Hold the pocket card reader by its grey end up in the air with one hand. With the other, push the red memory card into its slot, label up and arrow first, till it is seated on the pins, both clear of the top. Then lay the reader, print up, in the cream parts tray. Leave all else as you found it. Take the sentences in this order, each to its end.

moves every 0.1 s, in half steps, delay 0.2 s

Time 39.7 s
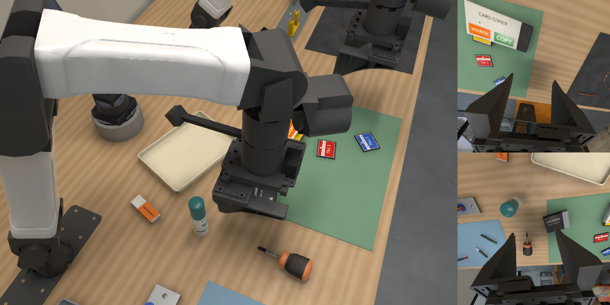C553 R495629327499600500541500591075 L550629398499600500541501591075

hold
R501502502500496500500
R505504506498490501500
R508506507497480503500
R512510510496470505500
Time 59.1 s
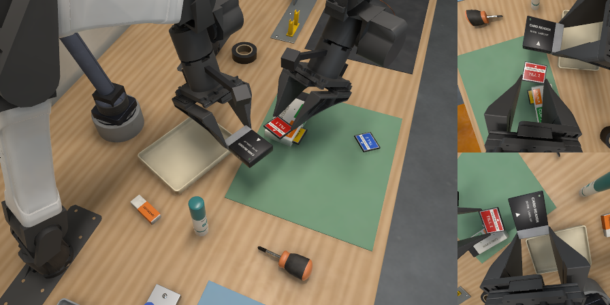C553 R497631354524595479418509444054 L517628360466585461438511578042

L493494496498500499500
L488492492496500501500
L485492489
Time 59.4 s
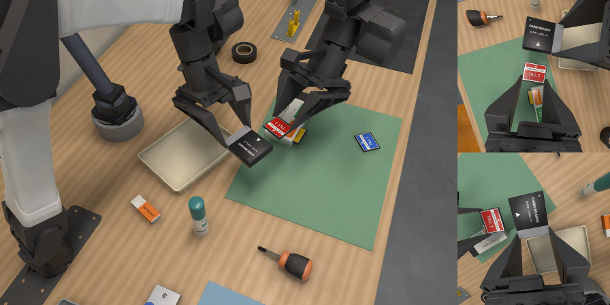C553 R497631354524595479418509444054 L517628360466585461438511578042

L485492487494498500500
L487492488
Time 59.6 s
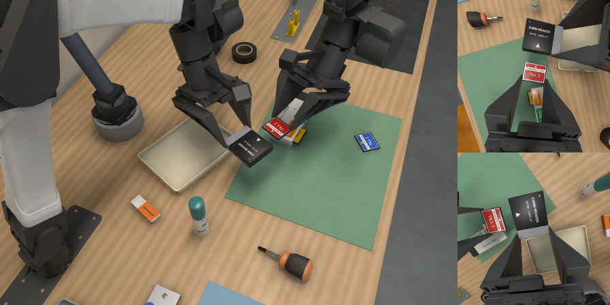C553 R497631354524595479418509444054 L517628359466585460438511578042

L489492488495498503500
hold
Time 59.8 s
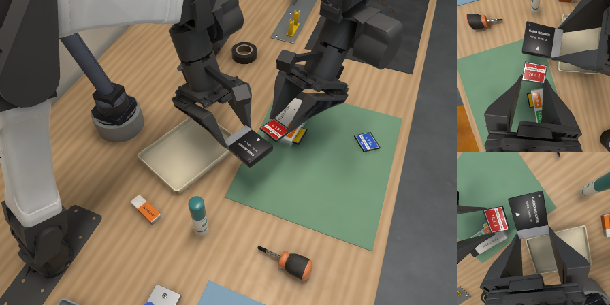C553 R497631354524595479418509444054 L516628358466585459438512577042

L493492496496500501500
hold
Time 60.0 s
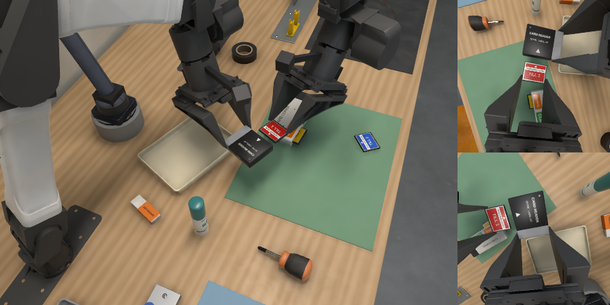C553 R497631354524595479418509444054 L515628357466584459437512577042

hold
R502494499501500496500 L491494489
R502496499501502496500 L487496481498502499500
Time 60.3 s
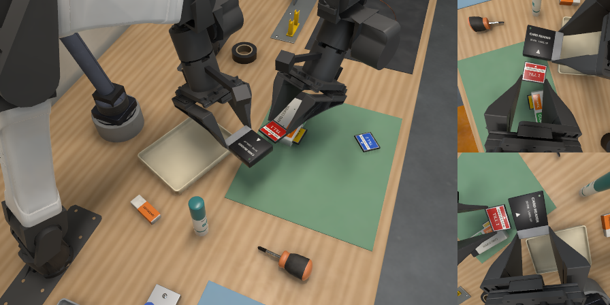C553 R497631354524595479418509444054 L515628357466584459437512577042

L487496481
L490496484
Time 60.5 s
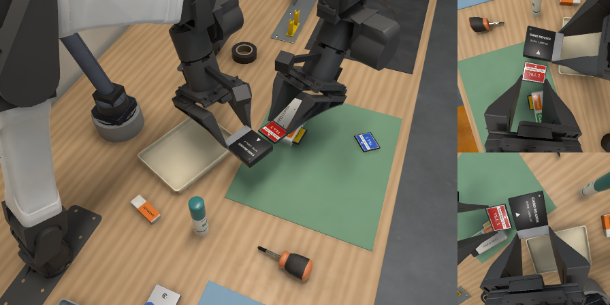C553 R497631354524595479418509444054 L515628357466584458437512577042

R502496499501502498500 L496496486499500498500
R502496499 L494496484
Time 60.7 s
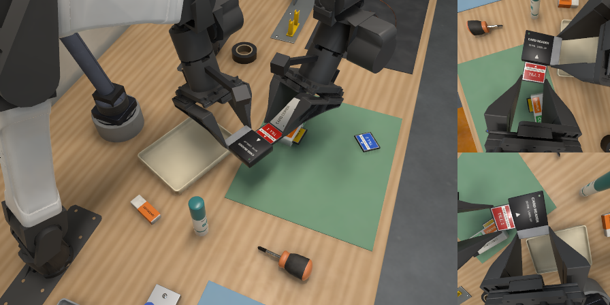C553 R497631354524595479418509444054 L513628356465584459438512577042

L491496483
L489496482
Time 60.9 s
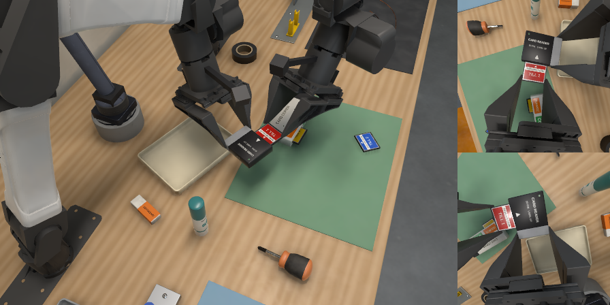C553 R497631354524595478417508445054 L513628355466585459438512577042

L490496484
R508496507504500495500
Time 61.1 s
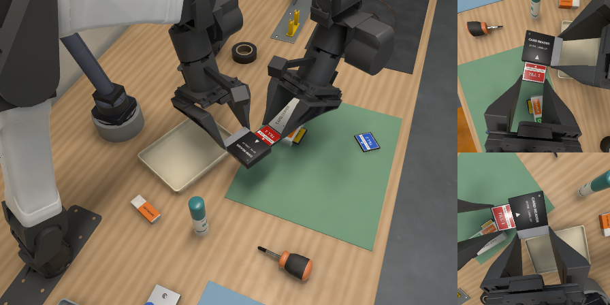C553 R496631353523595478417507445054 L512628354466585459438512577042

hold
hold
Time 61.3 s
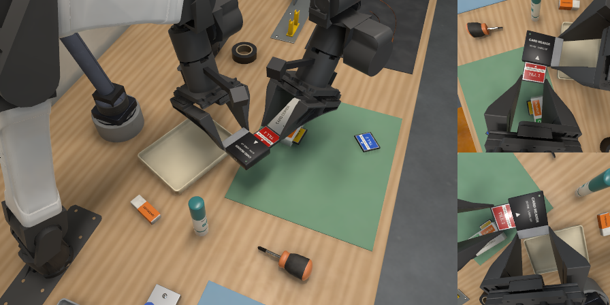C553 R496631353523595477417507445054 L512628354466585459437512577042

R515494511504498493500 L491494489498502501500
R519492514505496491500 L485490489497502503500
R525490522508496488500 L477488485494504505500
R535488529512494483500 L468486482494506506500
R549484544518492476500 L455482476491508510500
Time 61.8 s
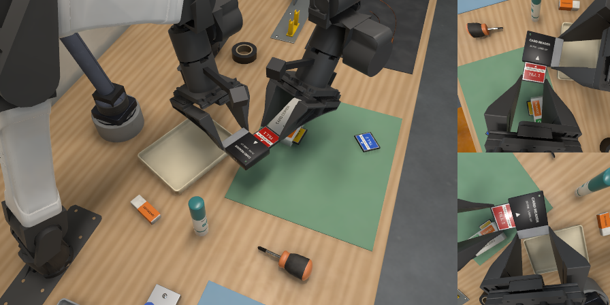C553 R495631353523595477417507445054 L511628354466585459437512577042

R567478562524488470500 L438476471489512515500
R588466583529484459500 L424468467485516521500
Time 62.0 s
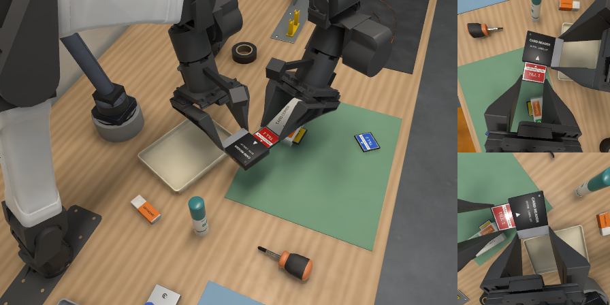C553 R495631353523595477416507446054 L511628353466585459437512577042

R607454601537478448500 L410458466481518528500
R616442613541476441500 L407450470479520533500
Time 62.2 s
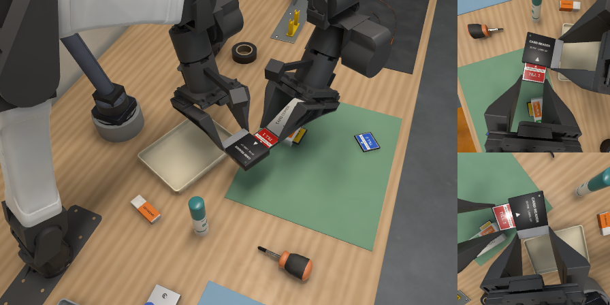C553 R497631354525595479417510445054 L510628352465584459438512578042

R635426633548472431500 L393442467476522539500
R652408653554470420500 L377432465473526546500
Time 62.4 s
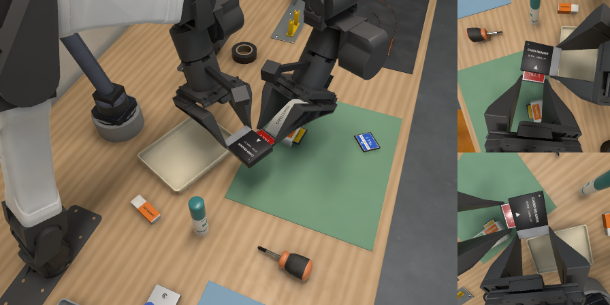C553 R497631355526595480417511445054 L509627352465584459438512578042

R667394668560466412500 L365424463470530551500
R667390672561466410500 L362422464
R664392669560466414500 L366424466
R645408649552470424500 L380432468474526544500
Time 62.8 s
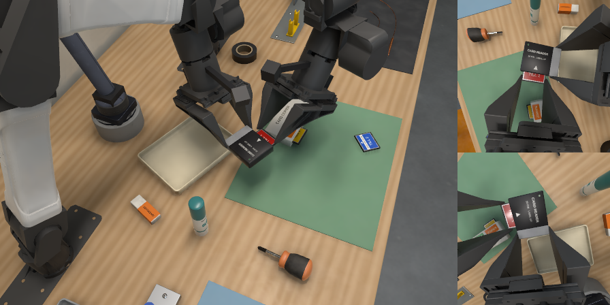C553 R498631355526594480417512445054 L508627351464584458438512578042

R628424629547474435500 L394442472478522539500
R609440608540478445500 L409452475482520532500
R588456587532482455500 L423460477484516526500
R570468567525486466500 L439468479488512519500
R549480546518490476500 L457478485492508514500
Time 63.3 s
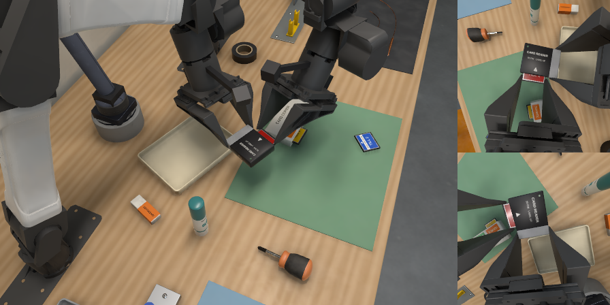C553 R498631355527594480417512445054 L509627351465584459438512578042

R530488526510494486500 L474486488495506509500
R509496505501498496500 L492494493498502501500
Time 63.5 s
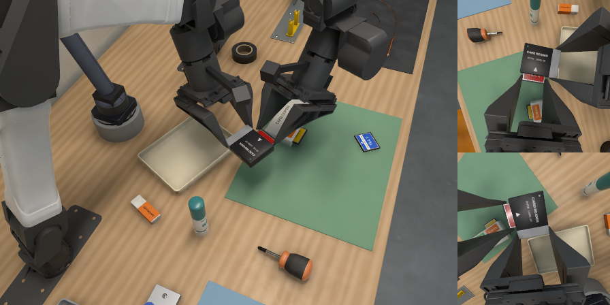C553 R498631355526595480417511445054 L509628351465584459438512578042

R486500483494504505500 L507500498501498496500
R470502468488506511500 L520506502505496491500
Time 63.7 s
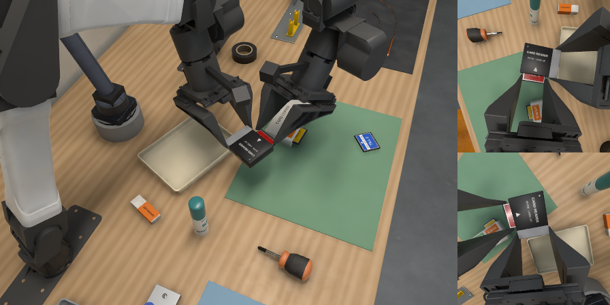C553 R497631355525595480417510445054 L509628352465584459438512578042

R483500480494504506500 L511502499504498495500
R499498498498500499500 L497496495500500500500
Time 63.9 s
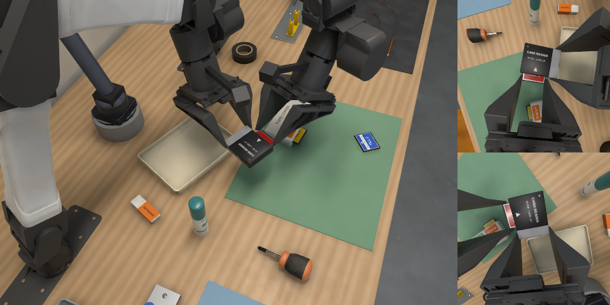C553 R497631354524595479417509445054 L509628352466585459438512578042

R502496501501500498500 L495494494
L495494494
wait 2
L495494494500500500510
L495494494500500500509
hold
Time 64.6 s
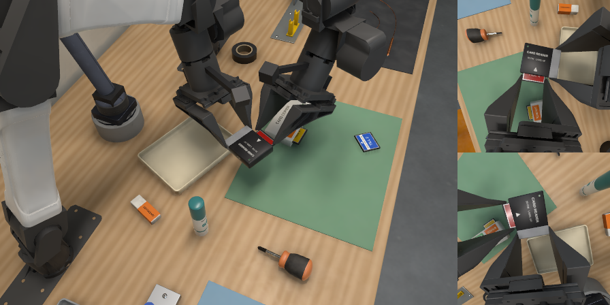C553 R497631354525595479417509445054 L509628352465585460438512578042

hold
L505494497
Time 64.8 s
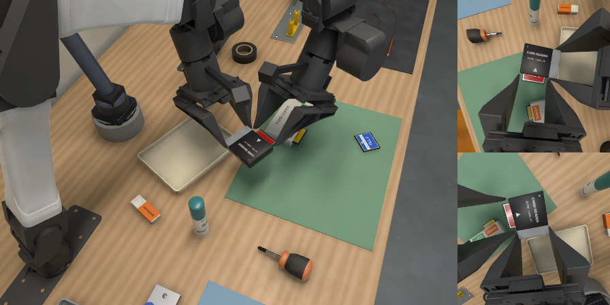C553 R497631354525595479417509445054 L509628351465585460438512578051

L514494502499498502500
L523496507
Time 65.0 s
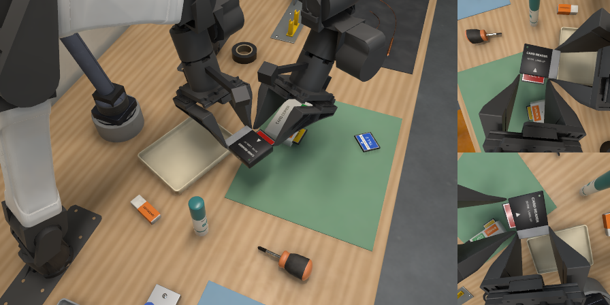C553 R497631354525595479417509445054 L509628351465585460438512578051

L529498513
L531500516
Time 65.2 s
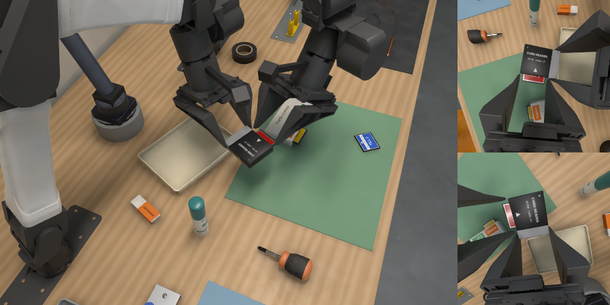C553 R497631354525595479417509445054 L510627352465585459438512578051

L527500514
L518500510
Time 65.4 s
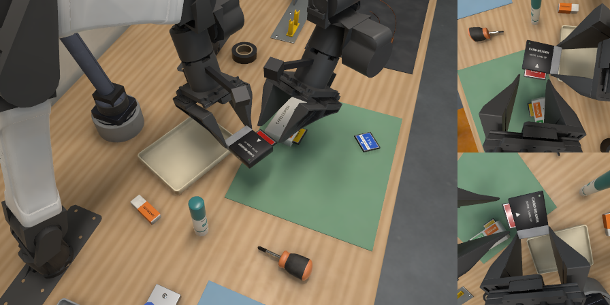C553 R497631354525595479417509445054 L512627353466585459438512577051

hold
hold
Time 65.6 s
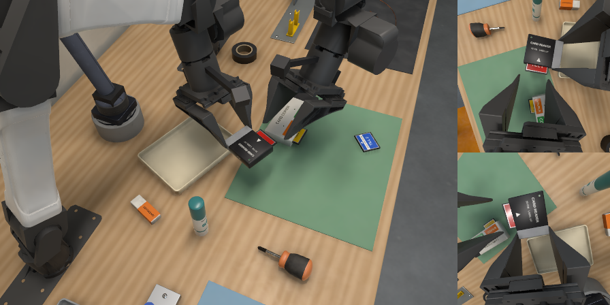C553 R497631354525595479417509445054 L514627354466585459438512577051

hold
R491504508500504500500
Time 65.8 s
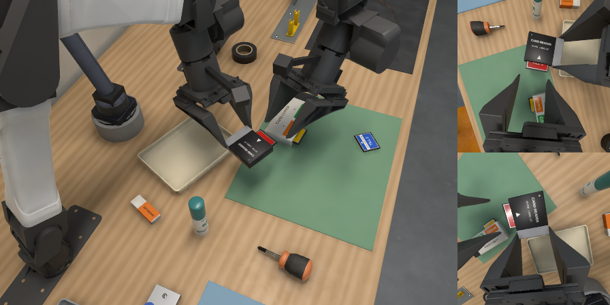C553 R497631354525595479417509445054 L515627355466585459438512577051

R478512516501508502500
R460524528501518504500
R440536538502526507500
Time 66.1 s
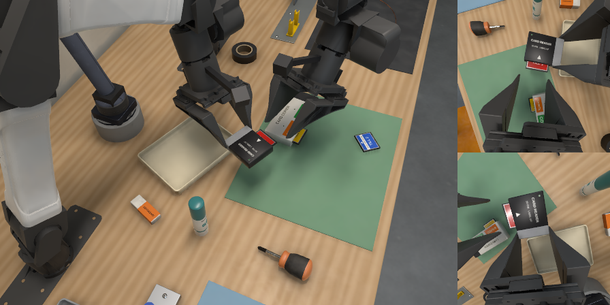C553 R497631354525595479417510446054 L515627355466585459438512577051

R425542548502534509500
R415542552502538509500
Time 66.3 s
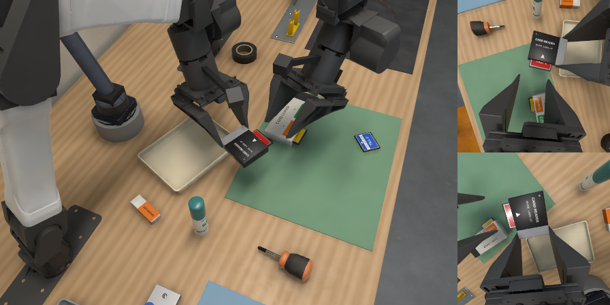C553 R494632356523595479414509449054 L515627355466585459438512577051

R418540550502538509500
R423538546502536509500
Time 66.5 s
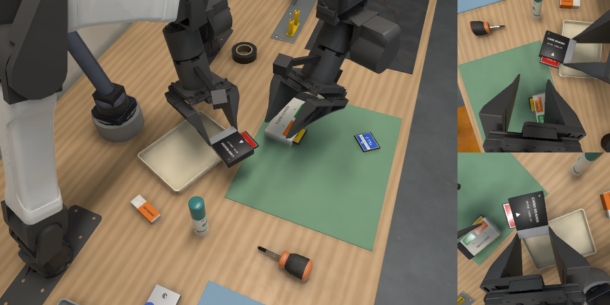C553 R488636360518596478410507457054 L515627355466585459438512577051

R440532534500528506500
R455522524501520504500
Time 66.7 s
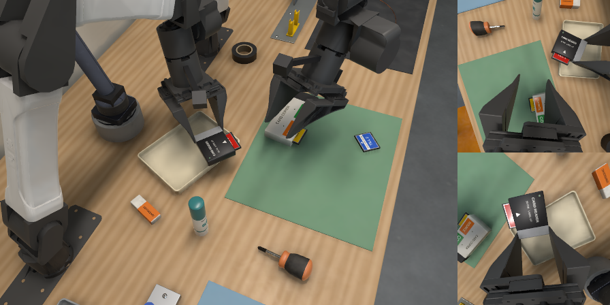C553 R481640364513596477405505468054 L515627355466585459438512577051

R473512515499512504500
hold
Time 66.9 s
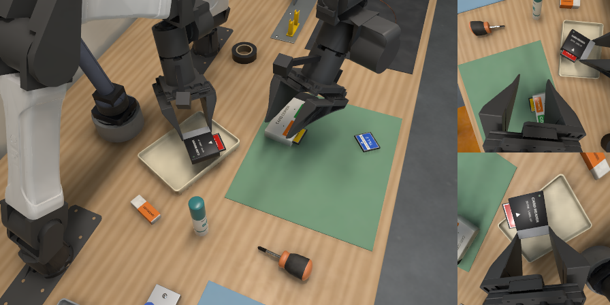C553 R475643367509597476403504477054 L515627355466585459438512577051

hold
hold
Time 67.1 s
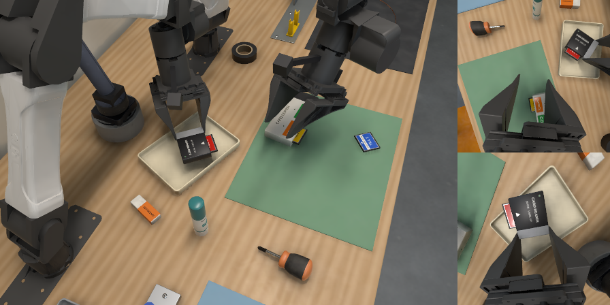C553 R472644368507597476402503481054 L515627355466585459438512577051

R492510500
R487518500498502501500
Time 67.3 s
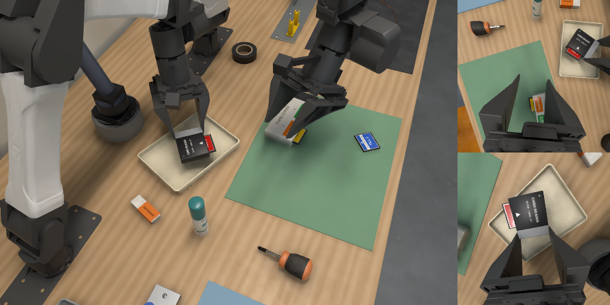C553 R472644369507597476402503482054 L515627355466585459438512577051

R484530499497502503500
R480536496497504503500
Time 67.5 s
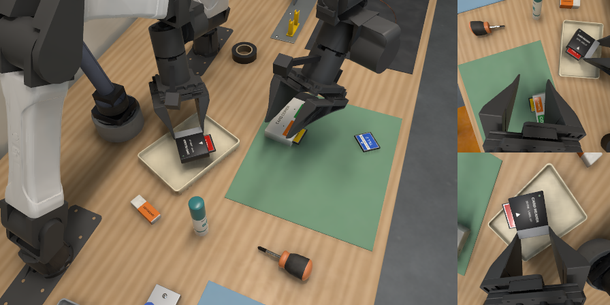C553 R472644369507597477402503482054 L515627355466585459438512577051

R484538497
R488536498
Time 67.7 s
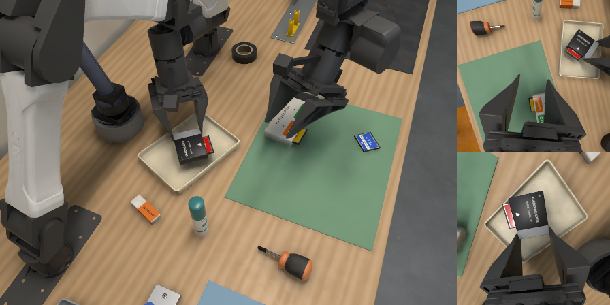C553 R470646369507597476402502483054 L515627355466585459438512577051

R492530500
R494522498498500501511
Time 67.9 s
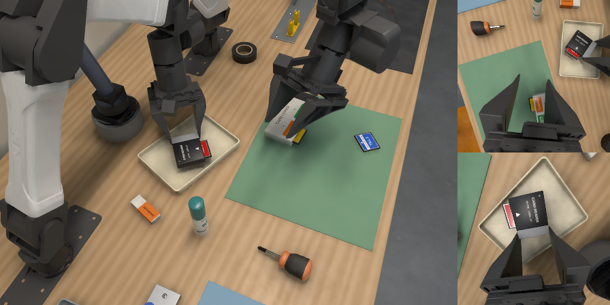C553 R469649369506597476401502484054 L515627355466585459438512577051

hold
R494512498
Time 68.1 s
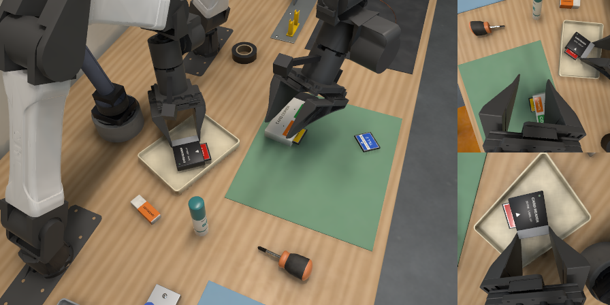C553 R469651369506597476401502484054 L515627355466585459438512577051

hold
hold
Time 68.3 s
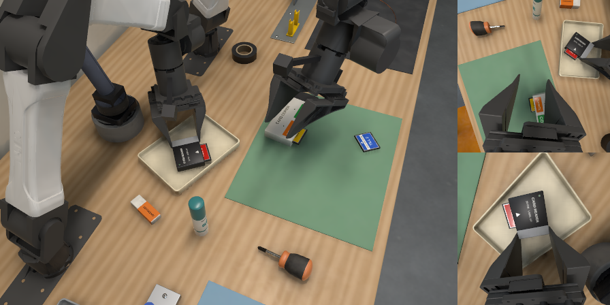C553 R469651369506597476401502484054 L515627355466585459438512577051

hold
hold
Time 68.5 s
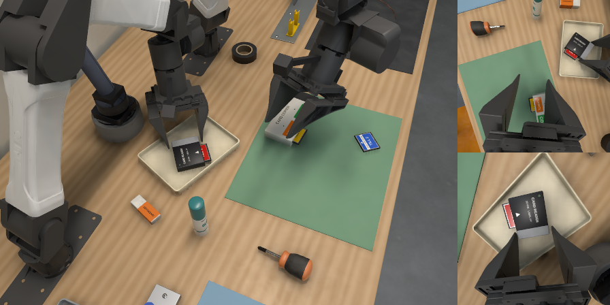C553 R469651369506597476401502484065 L515627355466585459438512577051

hold
R495488503502500501500
R496464507504500499500
R493436508505500497500
R495414511
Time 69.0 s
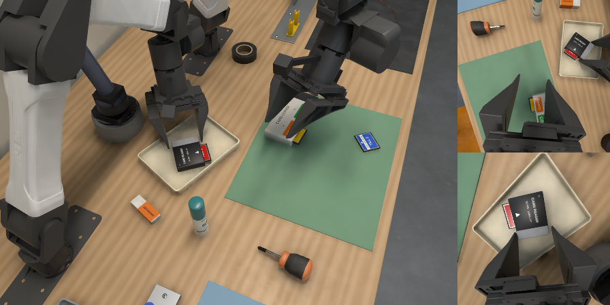C553 R469651369506597476401502484065 L515627355466585459438512577051

R496402507
R498404501505500497500
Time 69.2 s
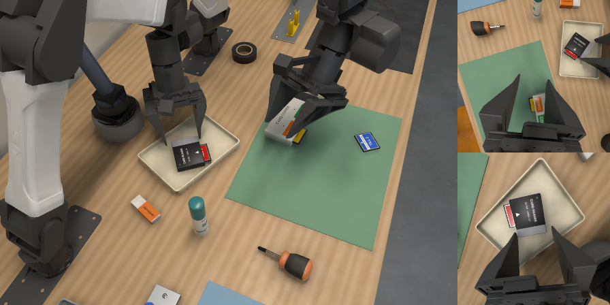C553 R468646369506597475401502484065 L515627355466585459438512577051

R496422499
R494442498
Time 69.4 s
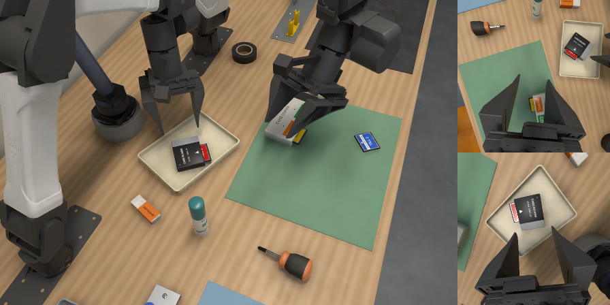C553 R468639369507597477401503484065 L515627355466585459438512577051

R496462499
R498476501
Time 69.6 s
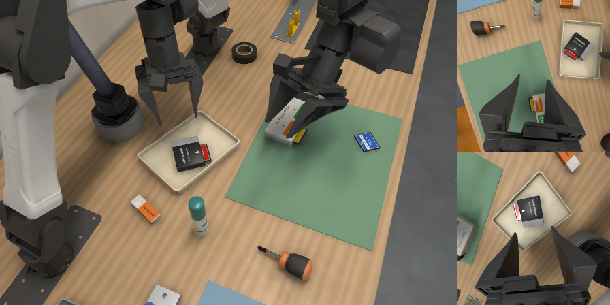C553 R468633369507597477401503483065 L515627355466585459438512577051

hold
hold
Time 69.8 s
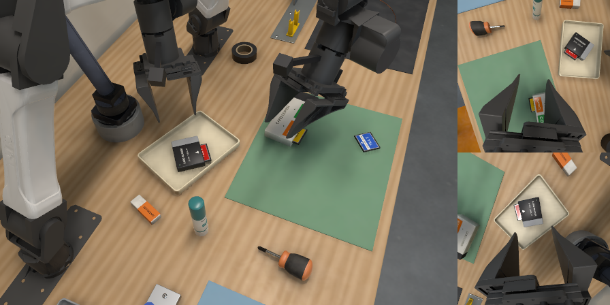C553 R468631369506597476401502483065 L515627355466585459438512577051

hold
hold
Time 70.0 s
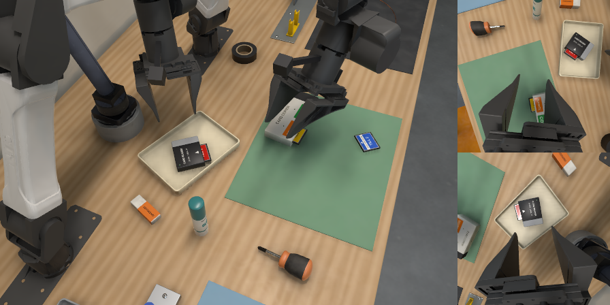C553 R468631369506597476401503483065 L515627355466585459438512577051

hold
hold
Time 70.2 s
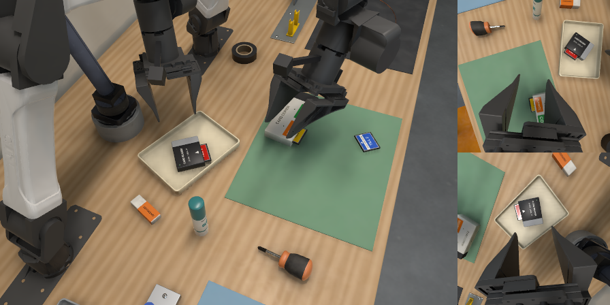C553 R468631369506597476401503483065 L515627355466585459438512577051

hold
hold
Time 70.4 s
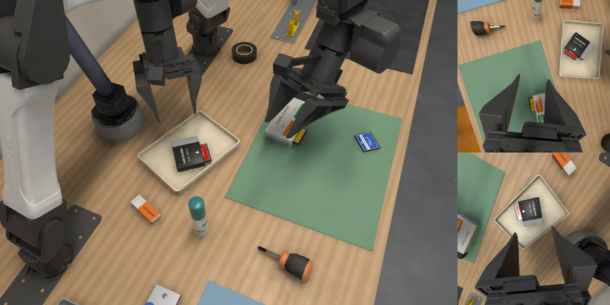C553 R468631369506597477401503483065 L515627355466585459438512577051

hold
hold
